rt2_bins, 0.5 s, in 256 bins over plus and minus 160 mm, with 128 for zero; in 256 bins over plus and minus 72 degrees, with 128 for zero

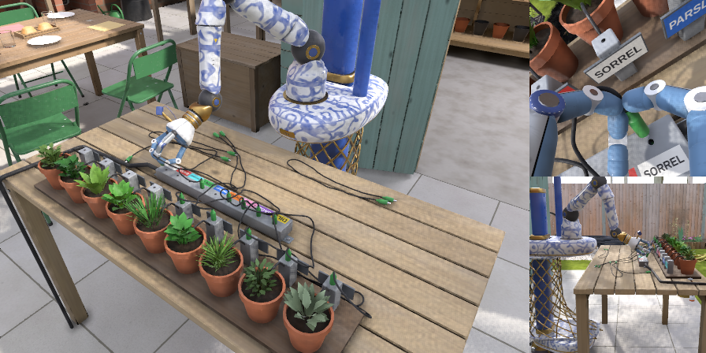R 597 -185 92, 88 -12 -47, -46 -45 -76, 2, tips 0 -4 133, 11 7 132, -9 5 133. Base. Camera 1183 677 736, -64 -49 -58, -60 80 -1

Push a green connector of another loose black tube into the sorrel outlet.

0 125 128 119 128 128 128 254 128 128 128 128 128 128 128 128 128 128 128 128
